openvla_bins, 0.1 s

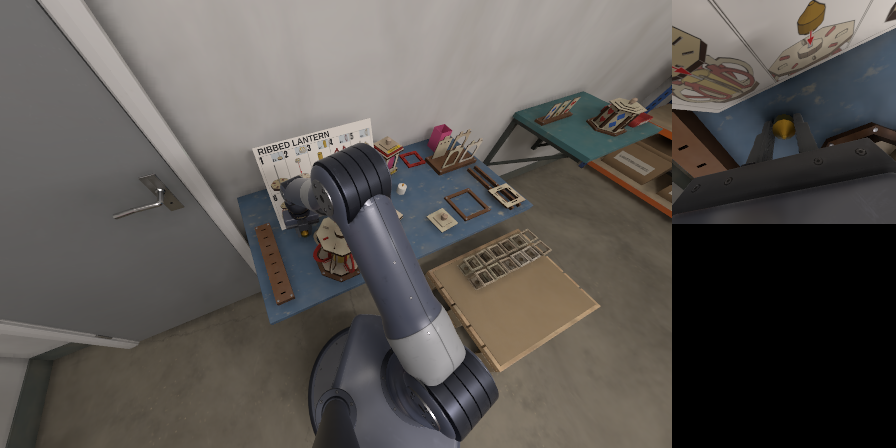R -115 30 820, 1 56 83, 96 -23 15, 29. Base. Camera 716, 0 -56 -83

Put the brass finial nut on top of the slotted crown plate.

128 127 126 128 128 128 0 128 128 128
